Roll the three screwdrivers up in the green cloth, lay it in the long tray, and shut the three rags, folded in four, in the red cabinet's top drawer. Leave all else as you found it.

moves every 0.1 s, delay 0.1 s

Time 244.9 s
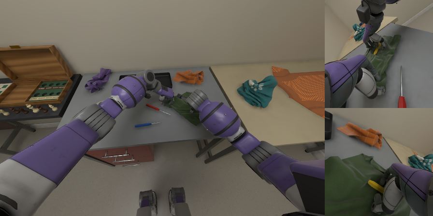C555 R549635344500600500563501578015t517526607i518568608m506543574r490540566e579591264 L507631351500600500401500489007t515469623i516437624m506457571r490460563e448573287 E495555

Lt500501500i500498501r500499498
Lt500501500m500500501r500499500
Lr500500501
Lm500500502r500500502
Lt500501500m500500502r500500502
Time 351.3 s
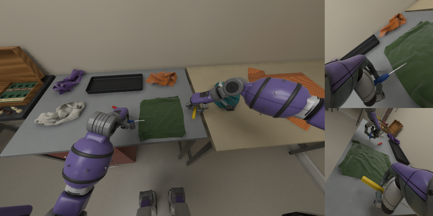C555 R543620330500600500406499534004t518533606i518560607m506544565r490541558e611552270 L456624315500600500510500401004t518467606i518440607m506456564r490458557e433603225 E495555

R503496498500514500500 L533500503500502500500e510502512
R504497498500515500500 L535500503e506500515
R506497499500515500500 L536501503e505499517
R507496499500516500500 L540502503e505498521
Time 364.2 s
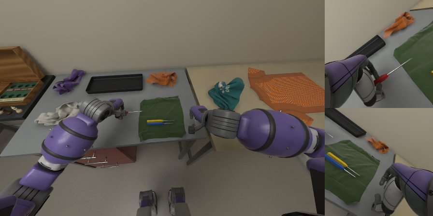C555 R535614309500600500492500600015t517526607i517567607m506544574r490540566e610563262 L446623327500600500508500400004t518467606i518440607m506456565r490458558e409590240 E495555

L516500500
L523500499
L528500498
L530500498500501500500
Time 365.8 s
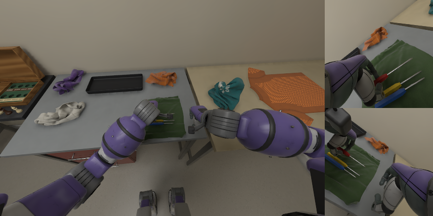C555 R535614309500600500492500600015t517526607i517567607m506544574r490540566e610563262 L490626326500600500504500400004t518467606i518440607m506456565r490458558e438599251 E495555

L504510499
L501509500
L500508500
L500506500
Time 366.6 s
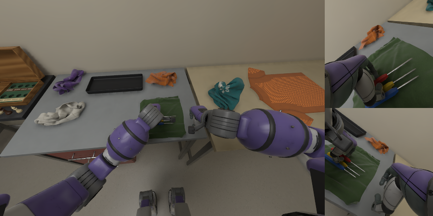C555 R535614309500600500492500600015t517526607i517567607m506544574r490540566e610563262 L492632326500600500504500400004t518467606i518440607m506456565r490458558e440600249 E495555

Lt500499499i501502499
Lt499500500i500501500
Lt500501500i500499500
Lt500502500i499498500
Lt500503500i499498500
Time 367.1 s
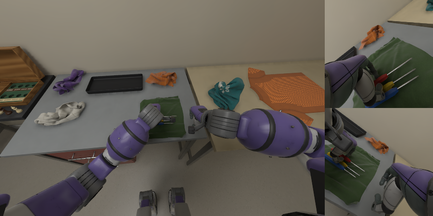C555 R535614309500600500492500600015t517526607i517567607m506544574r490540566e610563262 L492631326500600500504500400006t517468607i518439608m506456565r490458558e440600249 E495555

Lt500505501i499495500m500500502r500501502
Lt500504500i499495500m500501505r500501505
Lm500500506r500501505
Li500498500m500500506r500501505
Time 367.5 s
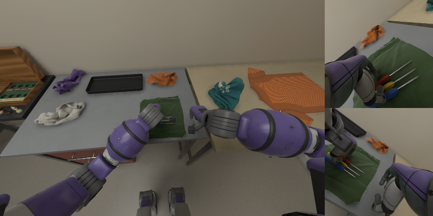C555 R535614309500600500492500600015t517526607i517567607m506544574r490540566e610563262 L492631326500600500504500400013t517473607i517434608m506457568r490459561e440600249 E495555

Lm500500504
Lm500500503r500500502
Lr500500501
Lr500500501
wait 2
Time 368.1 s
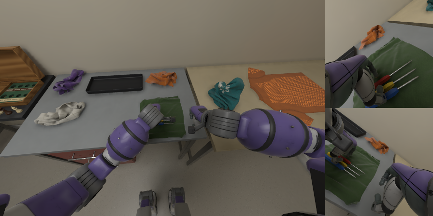C555 R535614309500600500492500600015t517526607i517567607m506544574r490540566e610563262 L492631326500600500504500400014t517474606i517432608m506456574r490460566e440600249 E495555

L500495500
L499490500
L499486500e494496509
L498484500e492495510
L496482498500502500500
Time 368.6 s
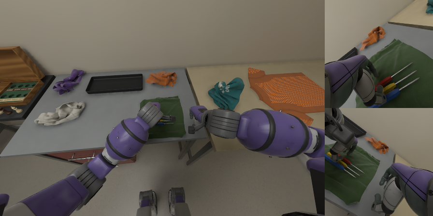C555 R535614309500600500492500600015t517526607i517567607m506544574r490540566e610563262 L492628326500600500504500400014t517474606i517432608m506456574r490460566e439599251 E495555

L491483495500504500500
L482482489500505500500
L473483483500506500500
L467485478500506500500
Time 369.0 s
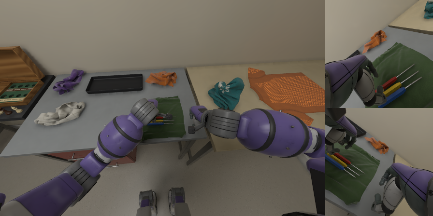C555 R535614309500600500492500600015t517526607i517567607m506544574r490540566e610563262 L488620323500600500499500400014t517474606i517432608m506456574r490460566e434598252 E495555

L466489476499506500500
L469493477499507500500
L471495479500509500500e461486479
L471497479500510500500
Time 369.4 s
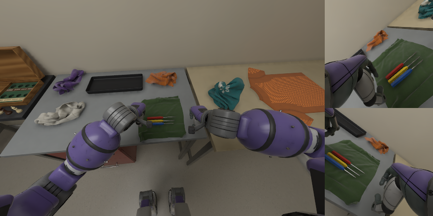C555 R535614309500600500492500600015t517526607i517567607m506544574r490540566e610563262 L474615314500600500489500401014t517474606i517432608m506456574r490460566e419595243 E495555

L472498479499510500500
L478499482499508500500
L484499487500505500500
L492500493500503500500
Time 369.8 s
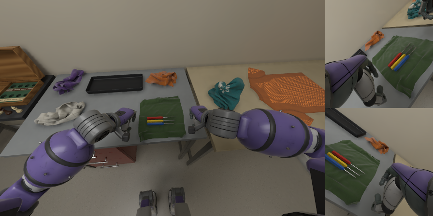C555 R535614309500600500492500600015t517526607i517567607m506544574r490540566e610563262 L463614305500600500476500403014t517474606i517432608m506456574r490460566e403587233 E495555

L497500497
hold
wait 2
Lt500503504i499496506
Lt500512514i497485515
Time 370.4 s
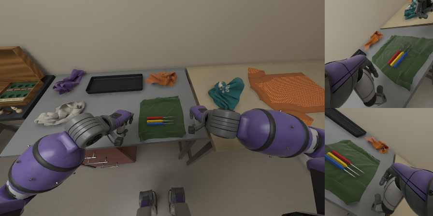C555 R535614309500600500492500600015t517526607i517567607m506544574r490540566e610563262 L461614303500600500473500404014t517474606i517432608m506456574r490460566e400585231 E495555

Lt500524517i498471516
Lt499531511i499469507
Lt500525503i501481500
Lt499513499i501492498
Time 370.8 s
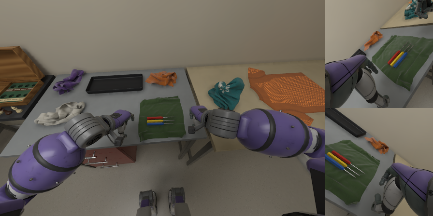C555 R535614309500600500492500600015t517526607i517567607m506544574r490540566e610563262 L461614303500600500473500404053t517498624i515402625m506456574r490460566e400585231 E495555

Lt498506499
Li500499500
hold
hold
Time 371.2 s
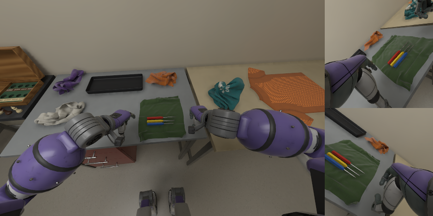C555 R535614309500600500492500600015t517526607i517567607m506544574r490540566e610563262 L461614303500600500473500404071t515512623i515394623m506456574r490460566e400585231 E495555

Rt500499503i499503505
Rt501491512i498513514
Rt502477517i497527517
Rt499471513i499528510
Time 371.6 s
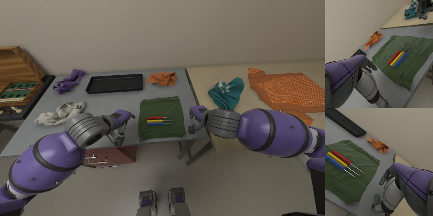C555 R535614309500600500492500600020t518523612i516573615m506544574r490540566e610563262 L461614303500600500473500404072t515513623i515394624m506456574r490460566e400585231 E495555

Rt500473504i501521501
Rt498485499i501511498
Rt497493499
Rt497497499
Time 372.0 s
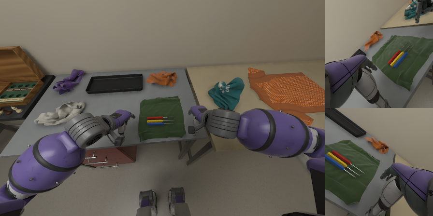C555 R535614309500600500492500600068t518491624i515604624m506544574r490540566e610563262 L461614303500600500473500404072t515513623i515394624m506456574r490460566e400585231 E495555

hold
Rt500499500
hold
hold
hold
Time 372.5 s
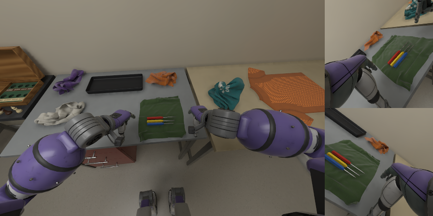C555 R535614309500600500492500600073t515488623i515606624m506544574r490540566e610563262 L461614303500600500473500404072t515513623i515394624m506456574r490460566e400585231 E495555

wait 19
R499501499500496500500t500504501i500495501 L501501500500503500500t500491502i500510502
R498501499500491500500t500510502i500490502e505491500 L503501499500506500500t500485502i500515502
R497501498500487500500t500512501i500488501 L504501498500509500500t500485501i500515501
R496501498501484500500t500513500i500487500 L505502498500512500500t500489500i500511500
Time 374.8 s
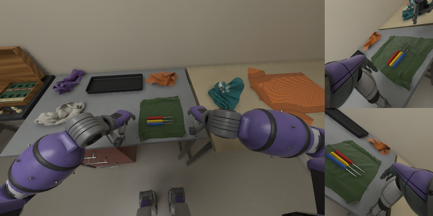C555 R535614309500600500486500599065t515492624i515600625m506544574r490540566e611562262 L461614303500600500469500405059t515504625i515404626m506456574r490460566e399585231 E495555

R495503497500483500500t500510500i500488500 L505503498500513500500t500491500i500511500
R495503497500483500500t500511500i500487500 L505503498500513500500t500488500i500511500
R495503497500483501500t500513500i500487500 L505503498500513500500t500489500i500511500
R494503497500483501500t500511500i500488500 L506503498500512500500t500491500i500512500
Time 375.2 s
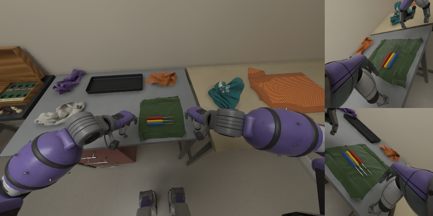C555 R533615308501600500463500593041t515507625i515584625m506544574r490540566e613558261 L463615302500600500452500412036t515490625i515420626m506456574r490460566e396582232 E495555

R495504497500483500500t500510500i500493500 L506504497500513500500t500492500i500505500
R495505497500483500500t500509500i500496500 L506505497500513500500t500491500i500506500
R494505497500483500500t500499500i500498500 L505505498500513499500t500497499i500506499
R495505497500483500500t500503499i500492499m500500498r500500498 L506505498499512499500t500499500i500503500
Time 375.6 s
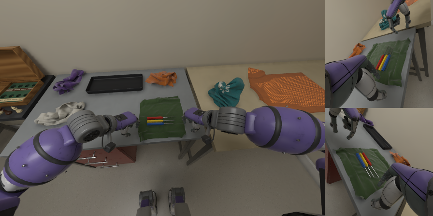C555 R530617306500600500441500581022t515521625i515572625m506544574r490540566e615555260 L466617301499600500437500423020t515478625i515429626m506456574r490460566e395580234 E495555

R494505496500483501500t500500499i499500500m500500501r500501500 L506505498500513500500t500498500i500502500
R495505497500483501500t500506499i500498499m500500499r500500499 L507505497500513500500t500493499i500505499m500500499r500500499
R495506496499483500500t500501500i500501500m500500501r500500501 L506506498500512500500t500499500i500500499m500500501r500500501
R494506496500483500500t500501500i500498500 L506506498500512500500t499500500i500498500m500500501r500500501
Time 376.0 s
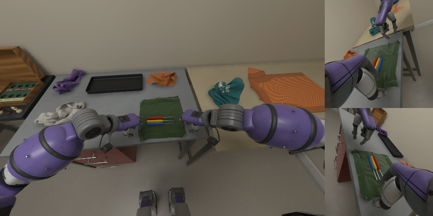C555 R528619305500600500423499563019t515523624i515569625m506544574r490540565e615554262 L468619300500600500423500436013t515474624i515434625m506456574r490460566e394578236 E495555

R493506496500483500500t500504499i500494499m500500498r500500498 L506506498500513500500
R494506496500484500500t500505499m500500497r500500497 L506506497500513500500
R494506497500484500500t500499501i500502501m500500501r500500501e495497511 L507506498500512499500
R494507496499483500500 L507507498500513499500
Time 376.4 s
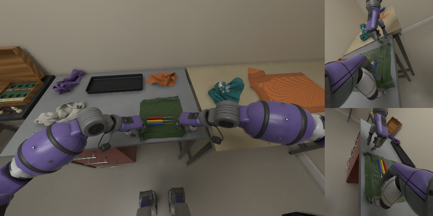C555 R525622303500600501409500542012t515527623i515564624m506544572r490540564e613554265 L471622299500600500413500451014t515474624i516433625m507456575r490460566e395578239 E495555

R494508496500483500500 L507508498500513500500
R494509495500483500500 L507509497500512500500
R495507496500486500500 L505507498500509500500
R496505497500490500500 L504505499500507500500
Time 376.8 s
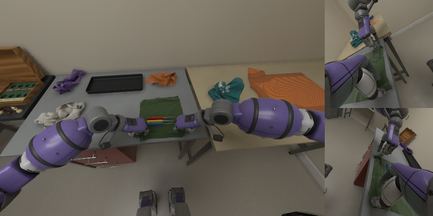C555 R523625302500600500402500519017t515524625i515569626m506543574r490540566e611554269 L474625298500600500405500468014t515474624i516433625m507456575r490460566e396579243 E495555

R498503499500495500500 L503502499500504500500
hold
hold
hold
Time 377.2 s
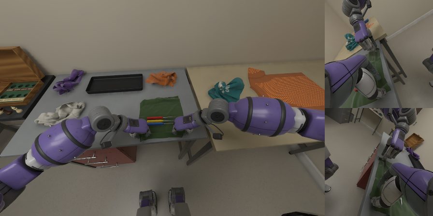C555 R522627301500600500400500509017t515524625i515569626m506543574r490540566e609555271 L475627298500600500403500475014t515474624i516433625m507456575r490460566e397579244 E495555

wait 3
R500502500 L499503500
R500504500 L499505500
R500507500 L500506500
R500508500 L501507500
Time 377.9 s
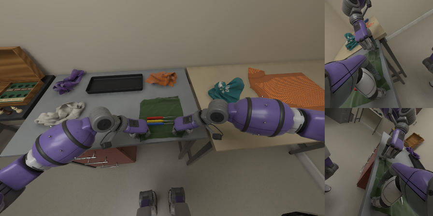C555 R522628301500600500400500509017t515524625i515569626m506543574r490540566e609555271 L475628298500600500403500475014t515474624i516433625m507456575r490460566e397579244 E495555

R500508500 L501508500
R500507500 L500508500
R500506500 L500506500
R500505500 L500504500
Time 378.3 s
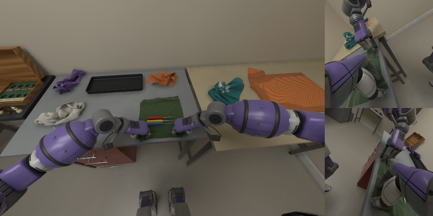C555 R522631301500600500400500510017t515524625i515569626m506543574r490540566e608556271 L475631298500600500403500475014t515474624i516433625m507456575r490460566e398580243 E495555

L500503500i499499500
Ri499501500 Lt501500500
Rt499501500
hold
Rt500504500i500498500 Lt501497500i500501500
R500504500t500506500i500495500 L501503500t501495500i500504500
R499504499 L502503500
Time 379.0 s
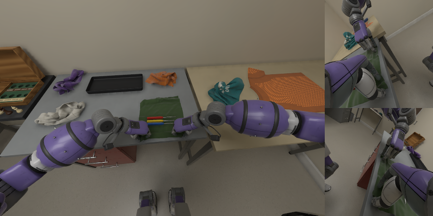C555 R522631301500600500400500510017t515524625i515568625m506543574r490540566e608557272 L475631298500600501403500475014t514474624i515433625m507456575r490460566e398581243 E495555

R498504499t500507500i500494500 Lt500494500i500504500
R497504499t500508499i500494500 L503503500t501493499i501504500
R497504499t501510499i501494500 L504503500t501492499i501504500
R497504499t501510499i501493500 L504503500t501492499i500504500
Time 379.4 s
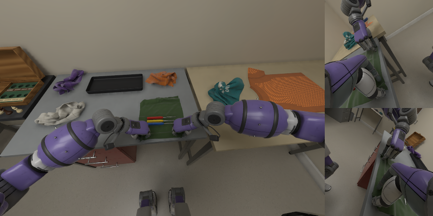C555 R521631301500600501400500510012t514526625i515562626m506543574r490540566e608557272 L476631298499600500403500475010t514473625i516438625m507456575r490460566e399581244 E495555

R498504498t500507500i501494500 L503503499t501493500i500504501
R498504498t500506500i501494500 L503503499i500504501
R498504498t500506499i501493499 L503503499t501494500i501505500
Rt501508499i501493499 L502504499t500493499i501506499
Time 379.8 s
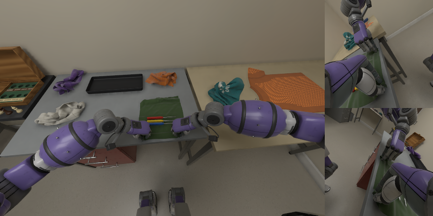C555 R520631301500600501400500510002t514533625i516555626m506543574r490540566e607558272 L477631298500600501403500474001t515467625i516444626m507456575r490460566e399582244 E495555

R498504499t501509499i501494498 Lt501492499i501506499
R499504499 Lt501491499
Rt501509499i500498499 Lt501491499i500504499
Ri500498499 Lt501491499
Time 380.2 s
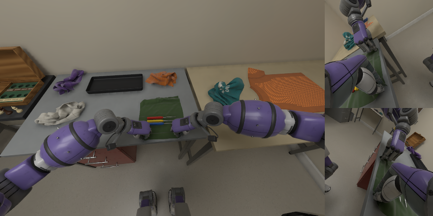C555 R519631301500600501400500509000t513534626i517548624m506544574r490540566e607558272 L477631298500600501403500475000t514465626i517450625m507456575r490460566e400582244 E495555

Rt503518494i502488495m500500499r500500498 L501504500t501489499
Rt504529488i504478489m500500497r500500497
Rt506536484i506473484r500500497 Lt502488497i501505499r500500499
Rm500500497r500500497 Lt503476492i503517493m500500497r500500497
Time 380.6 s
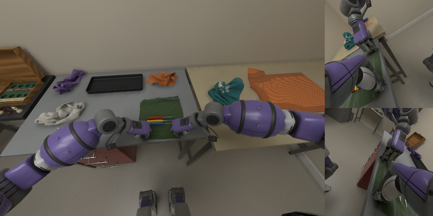C555 R519631300500600500400500509000t512536626i518546624m506544572r490540564e607558272 L477631298499600500403500475000t514464627i517449626m507456575r490460566e400582244 E495555

Rt507533485m500500497r500500497 Lt504466486i505527486
Rm500500497r500500497 Lt505461484i506530484m500500497r500500497
Rm500500497r500500497 Lm500500497r500500497
R501501501m500500497r500501497 L500502501m500500497r500500497
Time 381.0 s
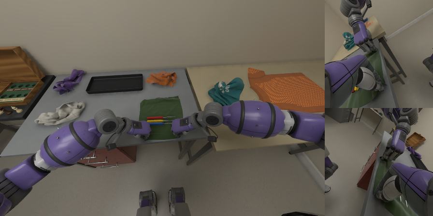C555 R519631300500600500400500509000t508541624i518546624m506544568r490540560e607558272 L478631298500600500403500475000t513462626i517450625m507456571r490460563e400582244 E495555

R501498503m500500497r500501497 L500499503t506462484i506530483m500500497r500500497
R501494504t510528487i505475485m500500497 L500495504m500500497r500499497
R500490504t509519491i503487491r500501499 L499490504m500500497
R500488504t509516493i503489493m500501498r500501499 L499488504m500500497r500499497
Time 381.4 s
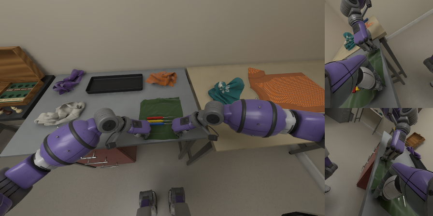C555 R519630301500600500400500509000t509552619i520533618m506544565r490541557e607557272 L478630298500600500403500475000t510460626i517451625m507456567r490459559e400582244 E495555

R500488505m500501498r500501499 L499488504m500500497
R500490505r500501499 L499490504r500499498
R500493503 L499493503m500499498
R500496501t507494503i498511505m500499500r500500501 L500496502r500499499
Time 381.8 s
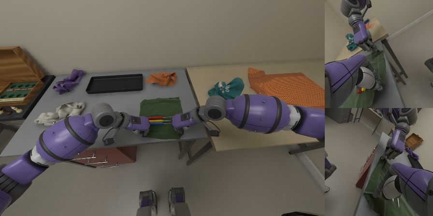C555 R519625303500600500400500510000t509552620i520535619m506546564r490543556e607555273 L477625300500600500403500475000t510460626i517451625m507456564r490458556e399580246 E495555

Rm500498503r500499504
Rt507494503i498511504m500498504r500498505
Rt507494504i499510503m500499505r500499504
Rt506498502i499506502m500500504r500499503
